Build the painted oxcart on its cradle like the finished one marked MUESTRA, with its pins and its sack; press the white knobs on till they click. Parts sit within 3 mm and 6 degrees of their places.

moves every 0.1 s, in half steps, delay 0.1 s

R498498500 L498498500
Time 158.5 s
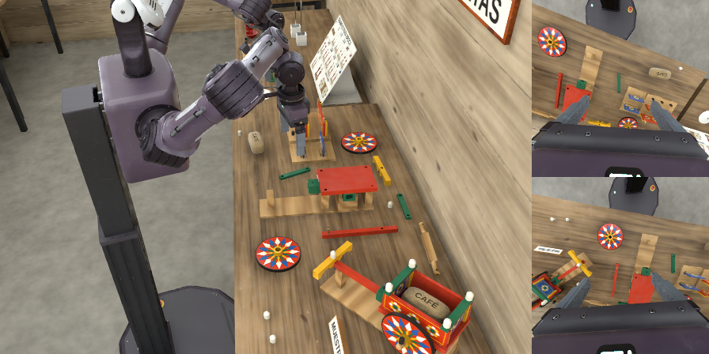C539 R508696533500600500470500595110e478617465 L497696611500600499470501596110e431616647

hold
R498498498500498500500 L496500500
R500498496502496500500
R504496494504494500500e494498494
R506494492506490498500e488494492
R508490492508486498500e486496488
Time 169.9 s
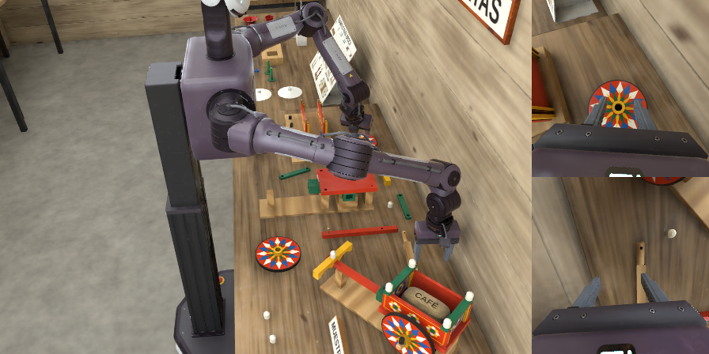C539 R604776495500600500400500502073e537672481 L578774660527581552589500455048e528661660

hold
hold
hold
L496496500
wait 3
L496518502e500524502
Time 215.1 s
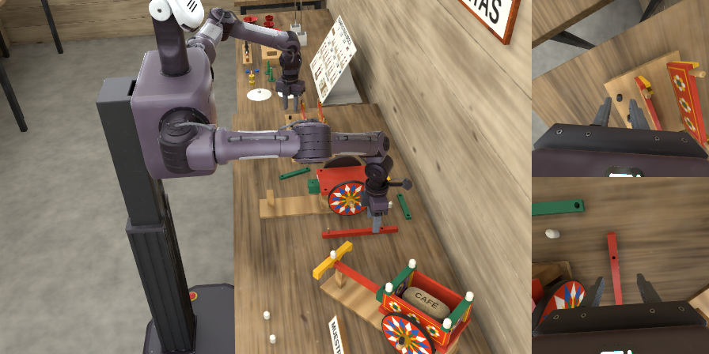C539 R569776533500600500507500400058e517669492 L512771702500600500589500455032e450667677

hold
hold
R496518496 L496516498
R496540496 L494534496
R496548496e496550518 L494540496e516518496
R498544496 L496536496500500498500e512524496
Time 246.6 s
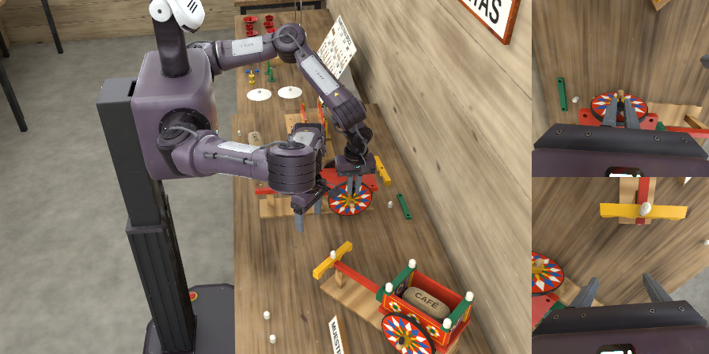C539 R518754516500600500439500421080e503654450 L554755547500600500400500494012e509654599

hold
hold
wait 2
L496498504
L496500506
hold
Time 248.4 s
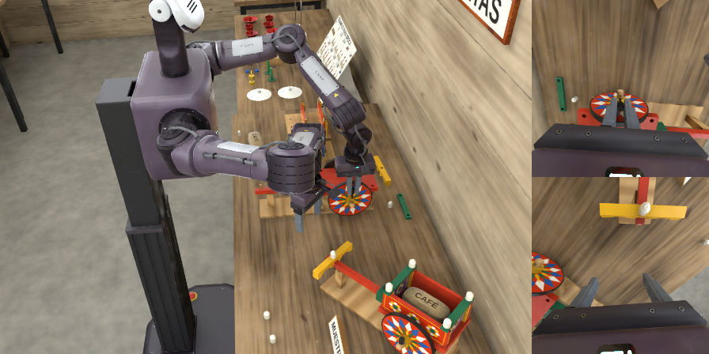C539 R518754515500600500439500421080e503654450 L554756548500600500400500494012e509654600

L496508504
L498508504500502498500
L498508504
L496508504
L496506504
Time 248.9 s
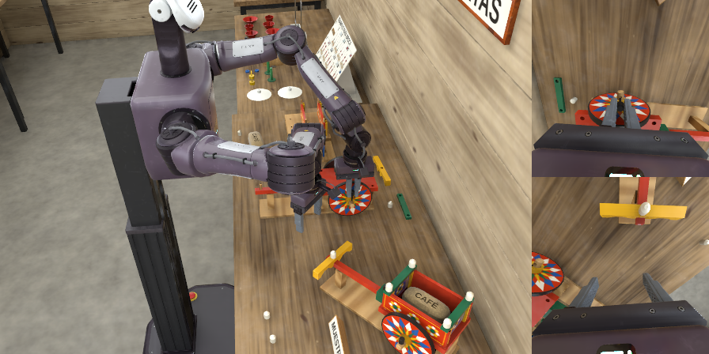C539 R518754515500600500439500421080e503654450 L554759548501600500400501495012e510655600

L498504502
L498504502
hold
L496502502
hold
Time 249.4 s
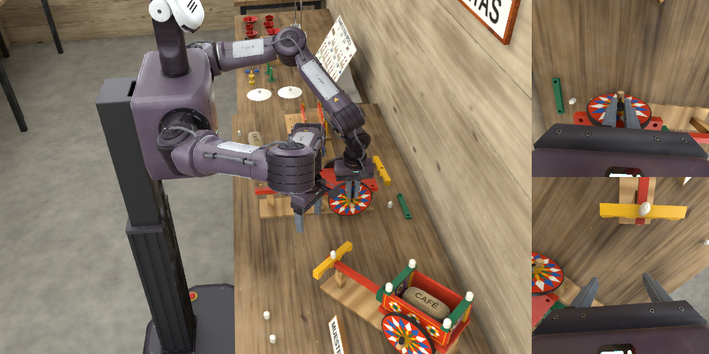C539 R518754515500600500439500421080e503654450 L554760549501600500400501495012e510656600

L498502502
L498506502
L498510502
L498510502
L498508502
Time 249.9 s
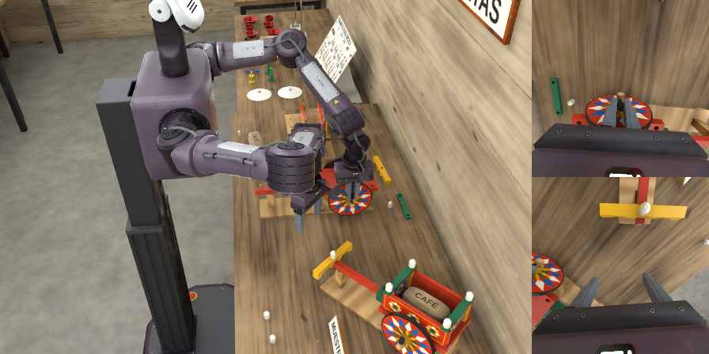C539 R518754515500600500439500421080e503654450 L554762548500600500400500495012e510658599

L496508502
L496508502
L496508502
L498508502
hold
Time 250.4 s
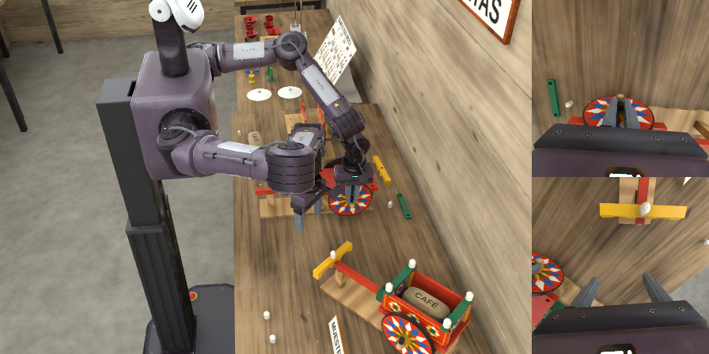C539 R518754515500600500439500421080e503654450 L554765549500600500400500495012e510659599

hold
hold
L496498500
L496498498
L498498498
L498498500498500500515
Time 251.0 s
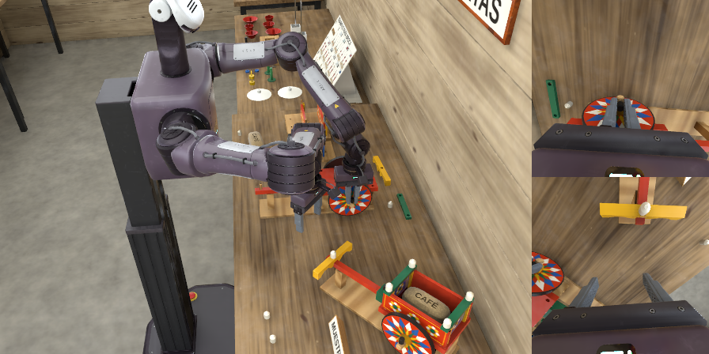C539 R518754515500600500439500421080e503654450 L554765548501600500400501495012e510660598

hold
hold
hold
hold
hold
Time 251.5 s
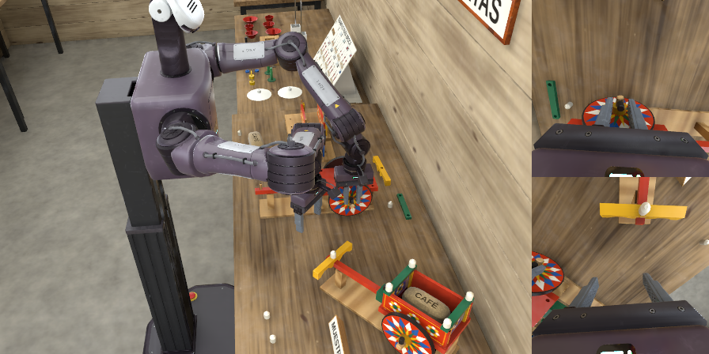C539 R518754515500600500439500421080e503654450 L554765548500600500400500495027e510660599

L498494502
L498476502
L498452504
L498418506
L500394514500500500504
L507404548
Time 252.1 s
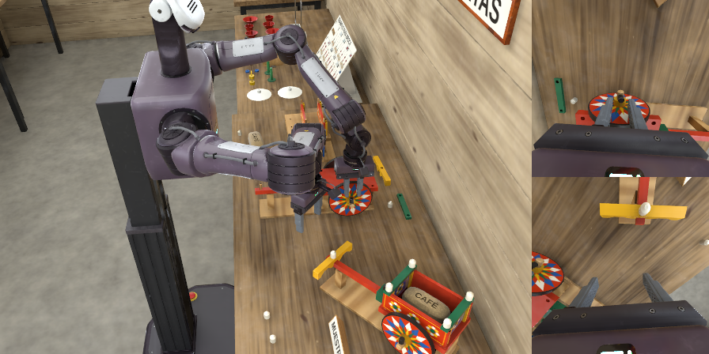C539 R518754515500600500439500421080e503654450 L554755548501600499400501495027e509653601

L517430584
L525462610500498502500
L527486620
L529500622
L525508612
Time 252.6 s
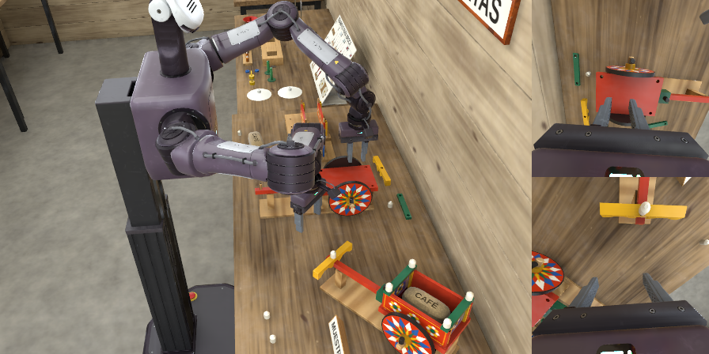C539 R518754516500600500439500421080e503654450 L560739571500600499400500494031e505643617

L515520578
L507528544
L502524520
L500512506
L498504500
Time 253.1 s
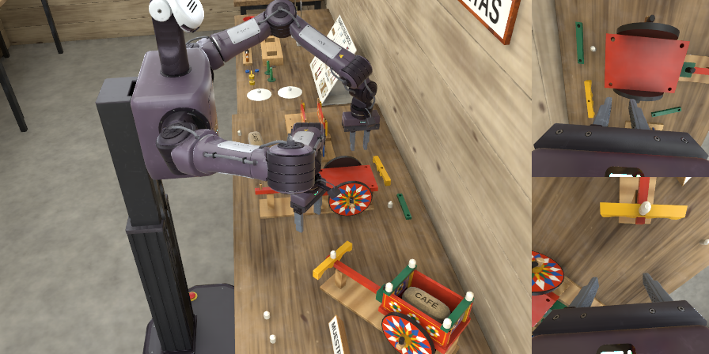C539 R518754516500600500439500421080e503654450 L564745590500600499400500494031e504645626

hold
hold
hold
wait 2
L498498498
hold
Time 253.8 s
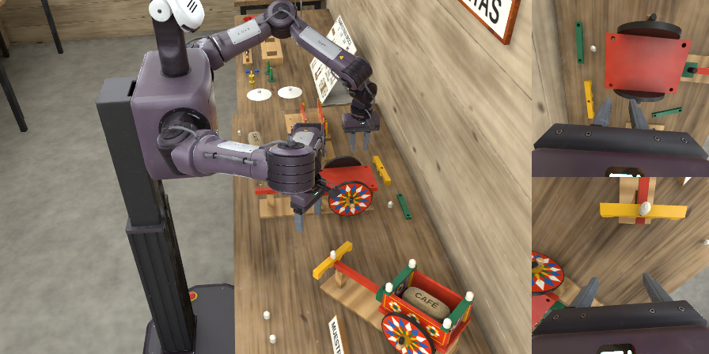C539 R518754516500600500439500421080e503654450 L564745589500600499400500494031e504645625

hold
hold
L498500500 B500502500
B498509500
B496518500
B493527500
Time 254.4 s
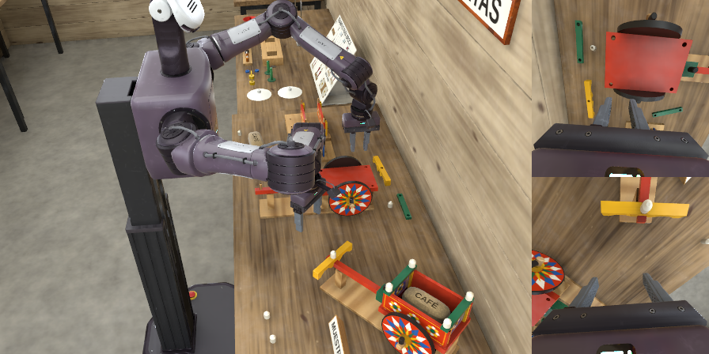C539 R518754517500600500439500421080e503654452 L564745590500600500400500495031e504646627

L494498510 B491536500
B490544500
B489551500
B487556500
B486559500
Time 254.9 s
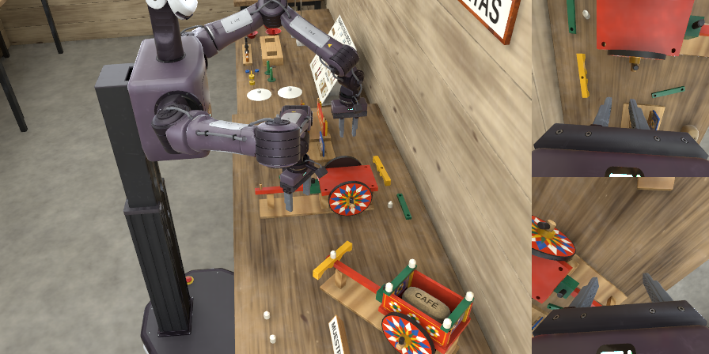C539 R510754544500600500439500421080e495654479 L556745617500600500400500495031e496646654

B486561500
B486562500
B486561500
B486559500
B487556501
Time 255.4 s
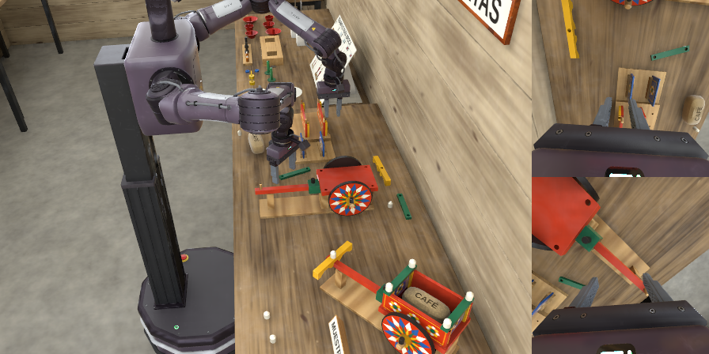C539 R500754577500600500439500421080e486654512 L547745651500600499400500494031e486646687

B488552501
B490545500
B492538499
B493529500
B495521500
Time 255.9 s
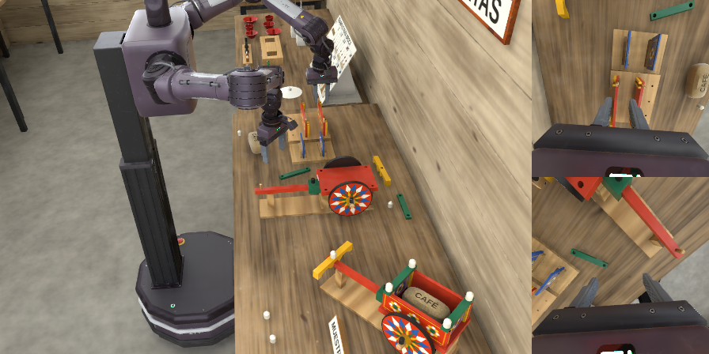C539 R494754601500600500439500421080e479654535 L540745674500600499400500494031e480646710

B497511500
hold
hold
hold
hold
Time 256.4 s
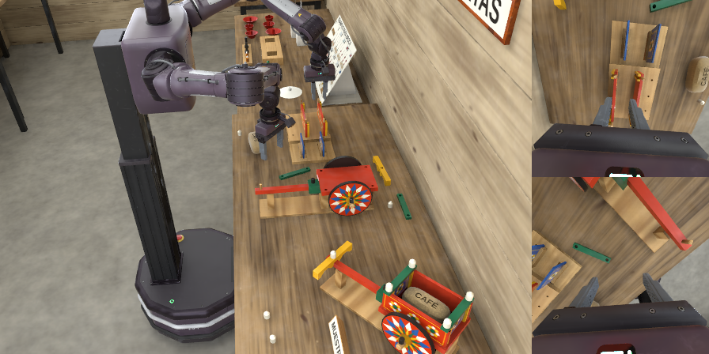C539 R493754603500600500439500421080e478654538 L539745676500600500400500495031e479646712

hold
hold
hold
hold
hold
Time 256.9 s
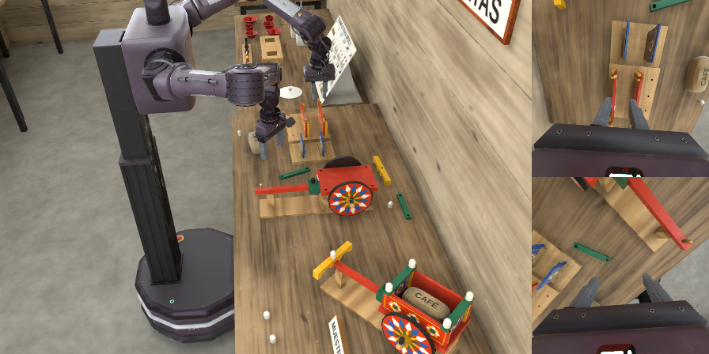C539 R493754603500600500439500421080e478654538 L539745677500600499400500494031e479646713

R492504520500506500500
R485510544500514500500
R477518574500526500500
R471522600500534500500
R467526612500538500500e545530609
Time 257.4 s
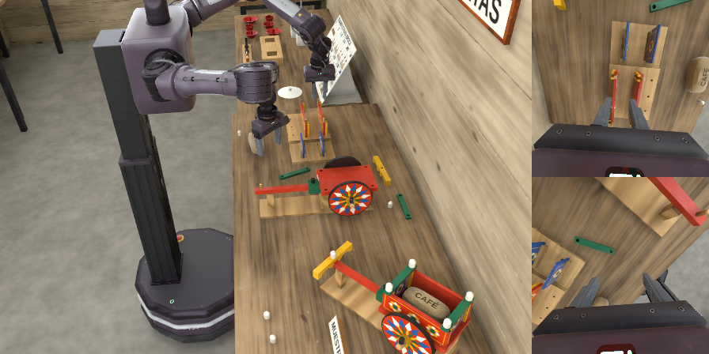C539 R489757615500600500428500431080e483656546 L539745676500600500400500494031e479646713

R467528612500538500500e535534614
R467528610500538500500e525538610
R467526608500538500500e515540608
R467526606502538498500e505540606
R469526598502536498500
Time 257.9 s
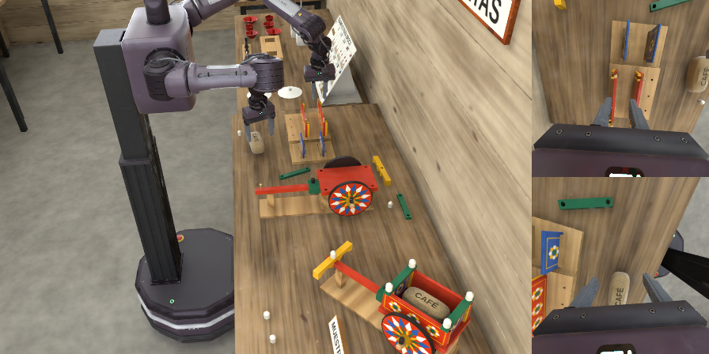C539 R481765646500600499408499461080e492666576 L539745677500600499400500494031e479645713

R477518576502526500500
R483510550502518500500
R490506526500510500500
R496502510500504500500
hold
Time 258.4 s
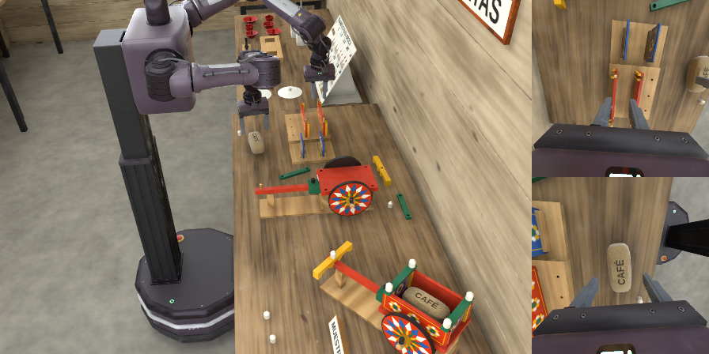C539 R476769662500600500402500480080e490673595 L539745677500600499400500494031e479646713

hold
hold
R498514498
R500530498500502498500
R500548498
R500558498
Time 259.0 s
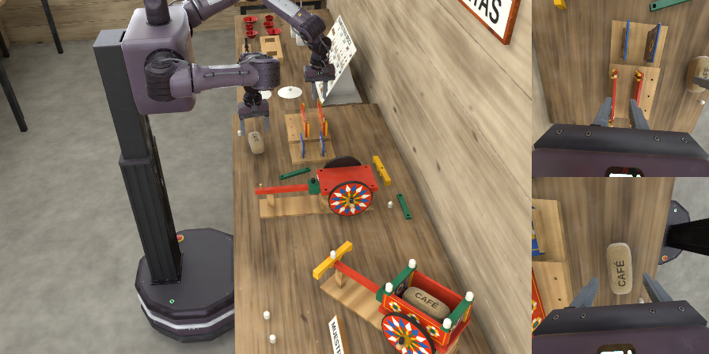C539 R477772662500600500402500480080e489675596 L539745677500600499400500494031e479646713

R500550496
R498532498502500500500
R498516498
R498506496500500500460
R498502498500500500460
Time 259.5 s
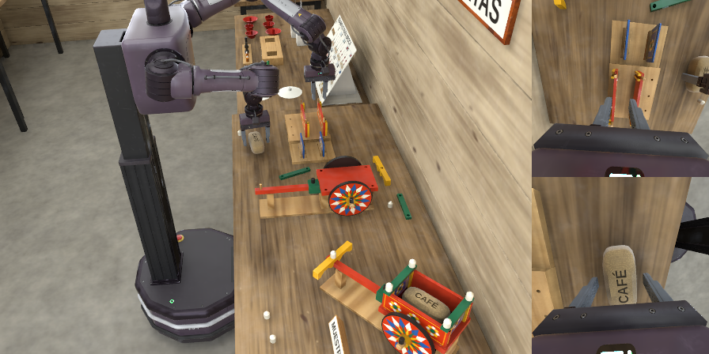C539 R477784661500600500402500481080e488682597 L539745677500600499400500494031e479646713

R498500500500500500460
hold
hold
R498498498500500498460
R498498498500500498460
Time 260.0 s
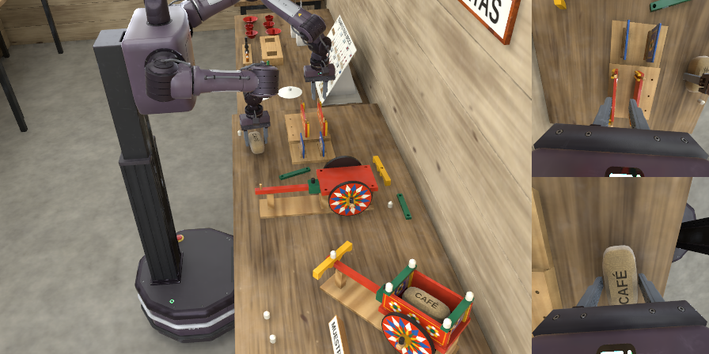C539 R477784662500600500402500481053e488682597 L539745677500600499400500494031e479646713

R498498498500500500490
R498494496500500500490 L496500500
R500476496500498500490e504480494 L484510508
R502450494500494500500e508464488 L470526518e498518528
R508418486500482500500e512446474 L452544531e491530548
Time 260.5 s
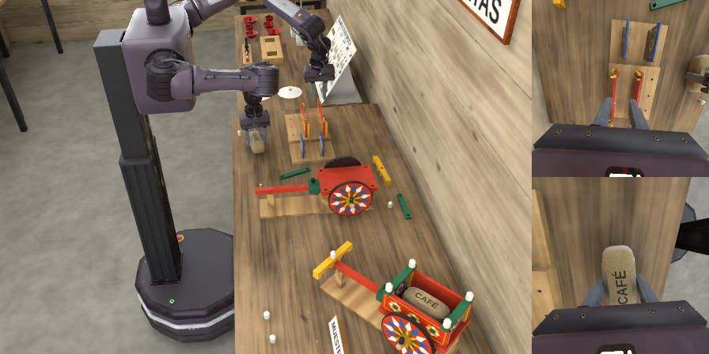C539 R477782661501600500402500480053e488680597 L538746678500600499400500494031e478646714

R516392476500470500500e512424464 L440556539e485542560
R524382468500464500500e506396460 L446548533e485536550
R528386460500464500500e496382460 L462532524502500500500
R543402442500464500500e489392444 L478516510
R557420425500464502500e487424424 L490506502
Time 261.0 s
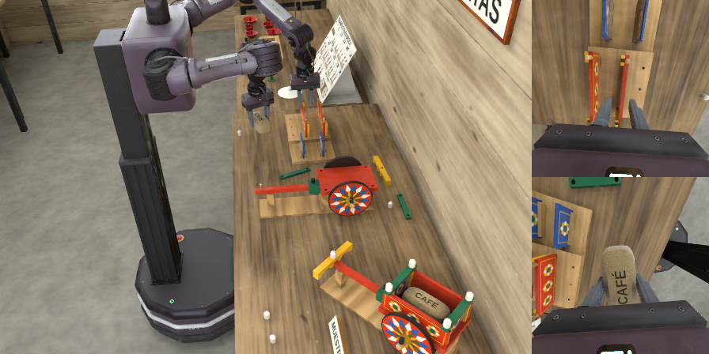C539 R483755655501600501411501455053e490656587 L526758686500600500400500494031e474653728

R567440415500464502500e485450418 L496502500
R573458409500464500500e483464422
R577472407498464500500e481474428
R577482405498464500500e481480436
R577490405500464498500e483496440
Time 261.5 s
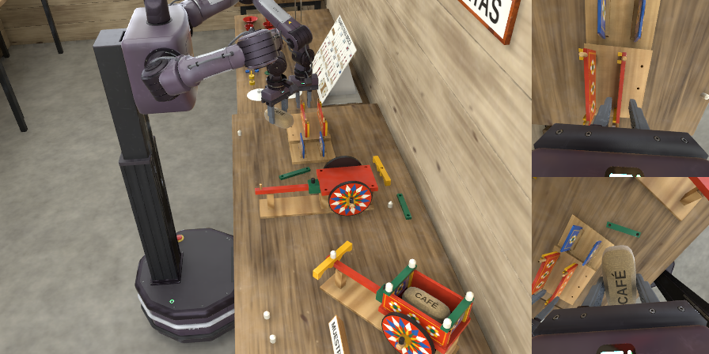C539 R504739630500600500434500425053e485641561 L525760687500600500400500494031e474654728

R577494403500464498500
R579498403500464498500
R579498405500464498500
R577502405498464500500
R577504405498464500500e500516486
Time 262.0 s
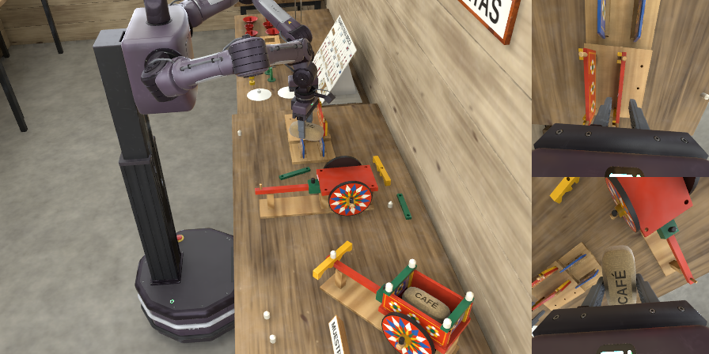C539 R524739606500600501460501408053e481640551 L525759687500600500400500494031e474654728

R579508405500464498500e506522492
R577518405500464498500e512530500
R571532413500464498500e520548508
R561548423498466498500e524562514
R543552448498474498500e522556518
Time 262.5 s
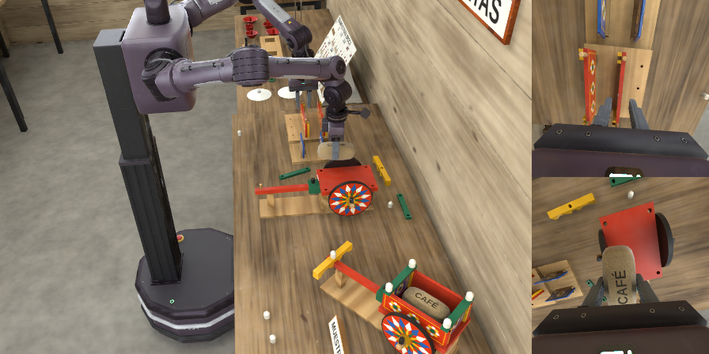C539 R546743580500600501493501400053e482647548 L525760687500600500400500494031e474653728

R522544474500484498500e518542520
R506528492e512532514
R498512500e508522510
R496502502e506516508
R496500502e506510510
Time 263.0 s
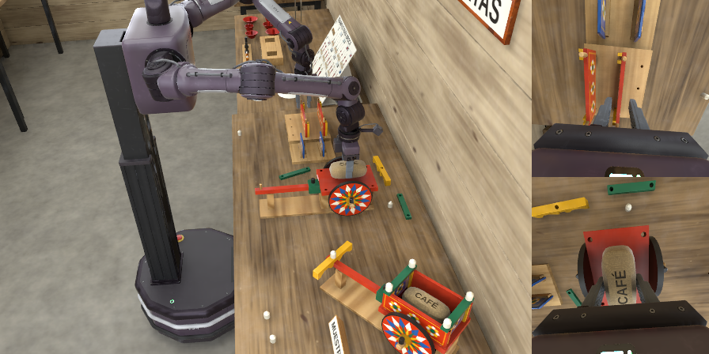C539 R553754572500600501506501400053e485657549 L525759687500600500400500494031e474653728

hold
hold
hold
hold
R494496502
R494496504
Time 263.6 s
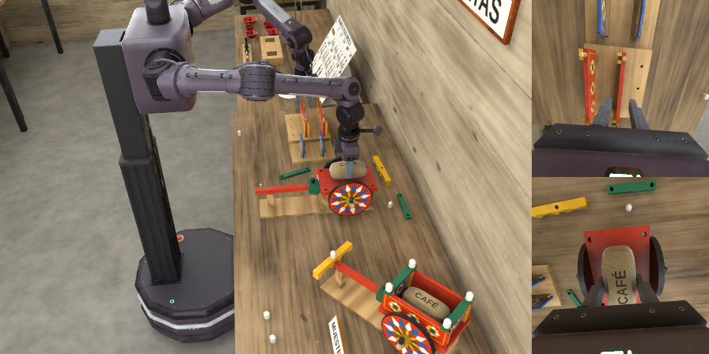C539 R553754573500600501506501400053e485658549 L525760687500600500400500494031e474653728

hold
hold
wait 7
R494500498498498502500
R492504494
R492506496
